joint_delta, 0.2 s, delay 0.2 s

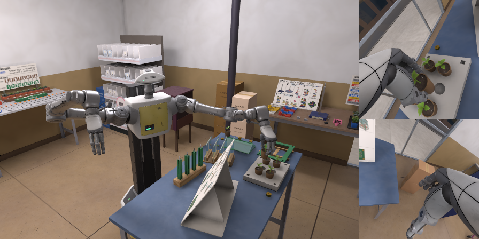R joints 57 103 -27 101 -88 83 -148, 521 -455 322, 0 0 -100, 98 -20 0, 104, tips 9 -10 133, 25 112 135, 6 113 135, -11 113 131. L joints 54 60 -28 86 67 -76 12, 757 422 142, 0 0 -100, -97 25 0, 36, tips 14 -23 134, 26 -75 135, 7 -74 135, -11 -47 60. Torso joints 592. Base. Camera 1591 -632 851, -81 46 -37, 50 86 -2

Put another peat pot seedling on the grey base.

R499502500500502498500500t500500500m500500500 L464473485506454541525485t501485497i499508498m500508498r500500500 B500500500
